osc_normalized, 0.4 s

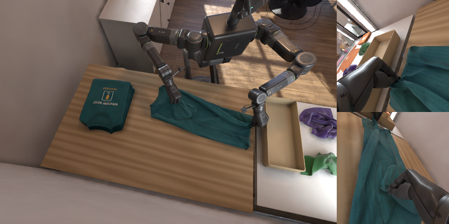R 287 -382 43, 5 2 -100, 94 34 6, 0, tips 15 43 125, 22 51 126, 7 51 127, -13 47 122, -28 48 109. L 571 37 53, 0 0 -100, -94 -35 0, 0, tips 12 -48 123, 22 -47 125, 1 -51 127, -13 -47 122, -28 -49 110. Base. Camera 805 -544 1070, -39 8 -92, 22 97 -1

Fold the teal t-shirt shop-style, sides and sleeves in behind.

[0.060, -0.038, 0.147, 0.000, 0.000, 0.000, 1.00, 0.000, 0.000, 0.000, 0.000, 0.000, 0.000, 0.000, 0.000, 0.000, 0.000, 0.000, 0.000, 0.000, 0.000, 0.000, 0.000, 0.000, 0.000, 0.000, 0.000, 0.000, 1.00, 0.000, 0.000, 0.000, 0.000, 0.000, 0.000, 0.000, 0.000, 0.000, 0.000, 0.000, 0.000, 0.000, 0.000, 0.000, 0.000, 0.000, 0.000]
